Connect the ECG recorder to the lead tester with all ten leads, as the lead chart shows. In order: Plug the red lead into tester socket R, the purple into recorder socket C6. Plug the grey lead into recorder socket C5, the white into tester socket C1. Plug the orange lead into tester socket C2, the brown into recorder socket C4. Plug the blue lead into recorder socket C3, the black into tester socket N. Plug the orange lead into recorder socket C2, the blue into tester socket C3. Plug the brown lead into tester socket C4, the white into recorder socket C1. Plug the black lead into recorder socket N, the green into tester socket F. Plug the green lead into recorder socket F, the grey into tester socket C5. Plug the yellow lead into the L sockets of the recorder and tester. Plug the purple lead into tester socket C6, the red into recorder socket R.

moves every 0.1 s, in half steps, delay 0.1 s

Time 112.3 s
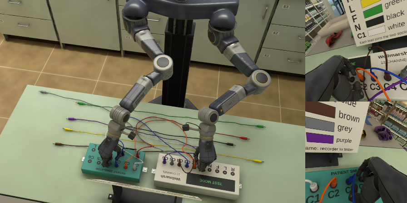C553 R460841424518597484429501430011t518529607i518566608m506544574r490541565l479539560e516778513 L556838420478597490477504597009t519470605i518436607m507456567r490458559l479459553e625787500

R436458539508486522500r500499501 L530460534501508476500r500501505l500500503e513456500
R430462537511484529500 L524464534502508468500m500501503r500500502l500500502e508450496
R425466537512482530500 L521470537502510466500r500500502
R422472538512482530500 L517476539502510466500m500500501
R417476537512482530500e477498490 L516480541502510466500l501500501
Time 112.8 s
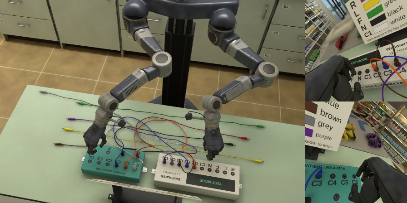C553 R442830434500600493439494421010t518529607i518565608m506544574r490540566l479539560e514773512 L566828429499600491484508598010t518471606i518435608m506457574r490460565l478460558e630776501

R417484537514480531500e471502488 L513486541500510467500e492464491
R417488537512480530500e469510488 L512494540502508468500
R417496537511482531500e472516491 L509502540502508468500
R419508535511482531500e469524491 L508514542503510467500
R423514533512482530500e468530492 L507520539502510466500
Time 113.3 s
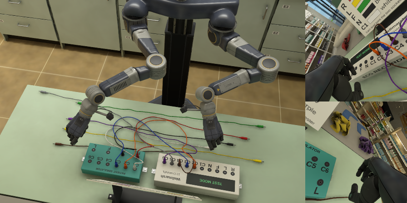C553 R419826444472596502456489411010t518529607i518565608m506544574r490540566l479539560e508775509 L571825440528596491496510599010t518471606i518435608m506457574r490460566l479460559e629767500

R427522531512482530500e468538495 L504526537500510467500
R432532528512482530500e470550499 L504536534500508467500
R437538524511480531500e472556503 L503544528500508467500
R447550522511480531500e475564509 L501552524502510466500
R456556517512482530500 L501556518502510468500
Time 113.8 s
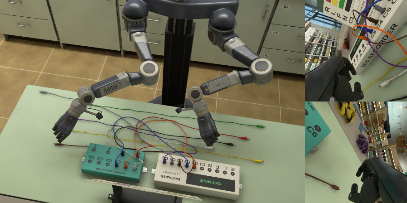C553 R398832452445584505476490403010t518529607i518565608m506544574r490540566l479539560e500786508 L574833449555582488508509599010t518471606i518435608m506457574r490460566l479460559e621766495

R469558511509486525500 L501558511500506477500
R479556507506490518500 L502552507501504486500
R489548504503494510500 L502542504
R496534502 L500532503
R500518500 L499518502500500500500
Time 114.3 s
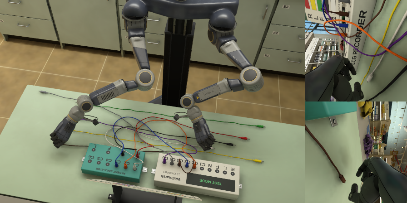C553 R389847454430571504489494401010t518529607i518565608m506544574r490540566l479539560e495802513 L575847451569570485515506599010t518471606i518435608m506457574r490460566l479460559e612774491

hold
R500500503
hold
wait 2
L502498501
L503498502
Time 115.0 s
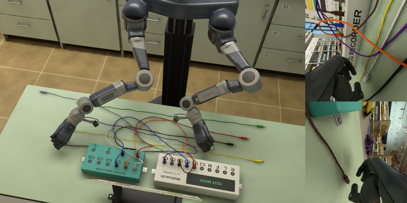C553 R389850454430571503489494401010t518529607i518565608m506544574r490540566l479539560e494804514 L575849451569570485515506599010t518471606i518435608m506457574r490460566l479460559e612776491

hold
L502500501
hold
hold
R500514503500496500500t500502499i500498499e493504502 L500514503t500499500i500502499e491504498
R499528502502494501500t500508497i501492497m500500498r500500498l500500498 L499528502t501493498i501507497m500500498r500500498l500500499
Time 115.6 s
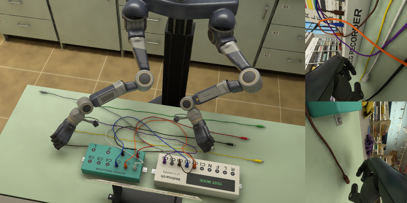C553 R389850454430571503489494401010t518529606i518565608m506544574r490540566l479539560e494804514 L575850451569570485515506599010t518471606i518435608m506457574r490460566l479460559e612776491

R499530502t500502499i500497499m501500500r499500500l500500499 L499530502t500498500i500503499m501500500r499500500l500501500
R499524502500498500500t501508497i502492497m500500498r500501498l500500498 L499524502t501492497i501507497m500500498r500500498l500500499
R500518503t500498501i500499501m500500501r500500501l500500501 L500518503t500501501i500500501m500500501r500500501l500500501
R500512503t501504499i501494498m500500498r500500499l500500499 L500514503t500496499i501505499m500500499r500499499l500500499
R500510503t500497502i499503502m500500502r500500502l500500501 Lt499503502i499497502m500500502r500500501l500500501
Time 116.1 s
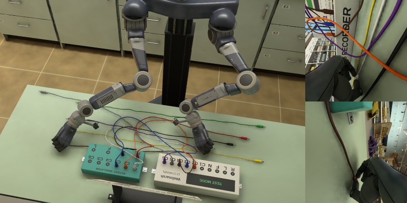C553 R389857454429571502492495400001t518535605i519559606m506543573r490540565l478539559e492808516 L575857451569570485515506599001t518465605i519441606m506457573r490460565l479461559e610780491

Rt500497502i499504502r500500501 L500502503i499496502
Rt500496502i499505502m500500502 Lt500504502
Rt500496503 Li499497501
R500504503t500496503 Lt501504502
hold
Rt501503501i500495500 Lt501497501i501505500
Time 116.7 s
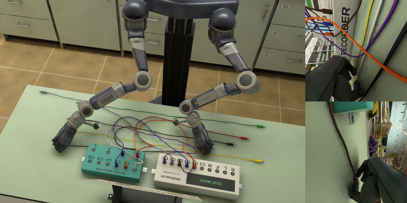C553 R389857454429570502492494400005t516533606i518563608m506543575r490540566l478539559e492808516 L575857451569571485515506599005t517467605i518437608m506457574r490460566l479461560e610780491

hold
Ri501494499 Li501506500
Rt501502500i501494500 Li501505500
Rt501501499i501496498m500500499 Lt501499499i501504498
Rt502509495i502490494m500500497r500500498l501500498 Lt502491494i502511493m500500497r500499498l500500498
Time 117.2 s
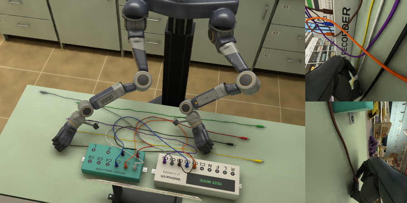C553 R389857454429570501492494400001t517535607i518558609m506543574r490540566l478539559e492808516 L575857451569571485515506599001t517465606i519441609m506457574r490460566l479461560e610780491

Rt503516490i504484489r500500497 Lt502483490i503517489r500500497
Rt503518489i504483489m500500497r500500497l501501497 Lt503481489i504518488m500500497r500500497l501500497
R500500503t503519488i504482488m500500497r500500497 L500498503m500500497r500500497
R500490503m500500497r500500497l500500498 L500488503i504519488m500500497r500500497l501499498
R503474502m500500497r500500497l500500498 L510476500m500500497r500500497l501500498
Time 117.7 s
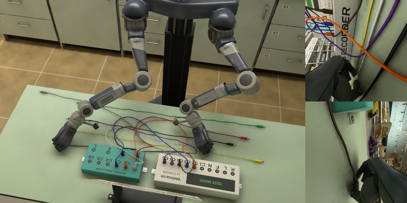C553 R389857454429571502492495400000t517535606i518558608m506544570r490540562l479540556e492808516 L575857451569571485515506599000t517465606i518442608m507456570r490460562l479461556e610780491

R512456501t502515491i503485490m500500497r500500497l500500498 L528468499t502485491i503516490m500500497r500500497l500500498
R516446502t502511494i502489493m500500497r500501497l500501498e523472487 L551470497t501489494i502511493m500500497l500500498e540466514
R519440502t502508496i502491495m500500497r500501497l500501498e524466486 L568476495t501491495i501509494m500500497r500499497l500500498e551462520
R514454501m500500497l500501498e517472491 L575478493m500500497l500499498e557466527
R507476501r500501498l500501498e504488495 L575476493i502509495l500499498e556466532
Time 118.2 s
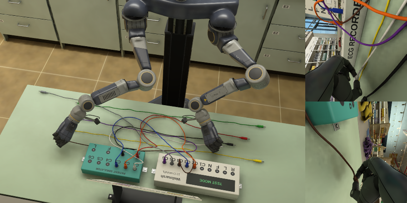C553 R392844454429571501492494400000t518535606i519558608m507544565r490541557l478541552e497803514 L587850449569570485515506599001t517465606i518443608m507456565r491459558l479460553e619773494

Re500496497 L563470494m500499498r499499499e549464531
Ri500491495m500501499r499501499 L548460494e539464528
L528466497e524472519
L512484501r500498499l500499499e509486507
hold
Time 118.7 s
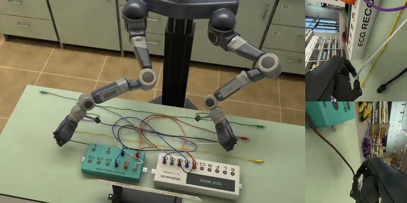C553 R393843454429571502492495400001t518535606i519558608m507545563r490542556l478542551e498801513 L600842447569571485515506599001t517465606i519443608m507455563r490458557l478459551e631764502

L499498502
hold
hold
hold
R514474508494504485500 L496472499498498516500
